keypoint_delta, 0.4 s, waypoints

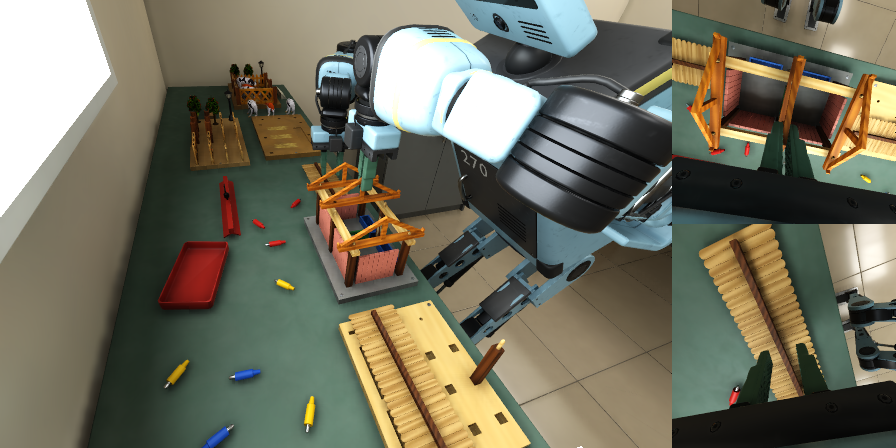R 15 425 782, 0 100 0, 98 0 19, 30. L 76 303 519, 0 100 1, 33 1 -94, 5. Base. Camera 1281, 4 62 79, 100 -7 0

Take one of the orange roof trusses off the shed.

R510433442502501525499501476 L476454436500500505496500492 B500500500
